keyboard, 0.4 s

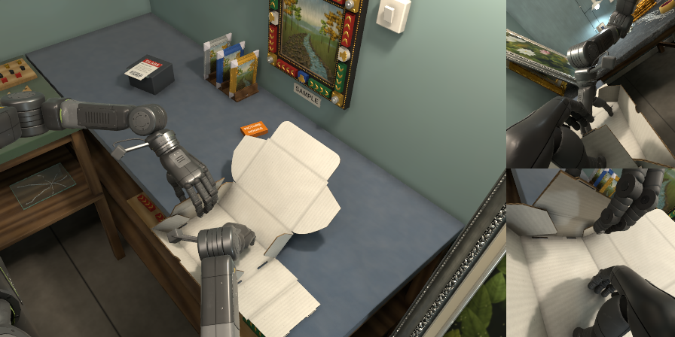R -56 911 626, 1 100 1, 23 -1 97, 65, tips 15 7 124, 21 87 125, 4 87 125, -12 87 122, -28 89 109. L -144 801 693, 17 97 -17, -69 24 68, 56, tips 14 -12 124, 21 -82 125, 4 -83 125, -12 -83 122, -28 -86 109. Base. Camera 928, 0 70 71, 100 0 0

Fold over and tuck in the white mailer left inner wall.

R> x15 L> d9 f39 s12 k8 l8 x1 thumb 1 1 0
